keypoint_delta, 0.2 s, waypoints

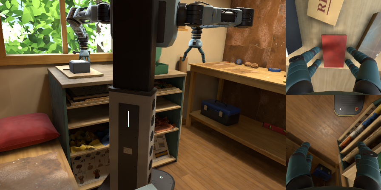R 340 179 1408, 0 100 -1, -95 0 31, 112, tips 19 -66 131, 19 66 131, -19 66 131, -19 -66 131. L -450 298 1683, 0 100 0, -59 0 81, 65, tips 19 41 131, 19 -41 131, -19 -41 131, -19 40 131. Base. Camera 1180, 1 29 96, 100 -4 0

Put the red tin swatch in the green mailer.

R500500500t500500500i500500500m500500500r500500500 L500501500505500493494500508t500495500i500505500m500505500r500495500 B500500500
